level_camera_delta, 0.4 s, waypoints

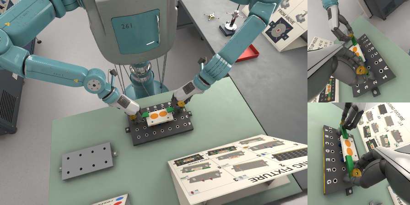R -112 630 306, 0 100 1, 88 1 -47, 21, tips 15 29 124, 24 64 125, 6 66 125. L 91 630 359, 1 100 0, 93 -1 37, 21, tips 16 -28 124, 24 -64 125, 6 -64 125. Base. Camera 719, -4 86 50, 100 4 0

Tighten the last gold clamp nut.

R500501498499586501485t503524492i498488496m500489496 L500500500500586501485t500477492i499510497m500510496 B500500500
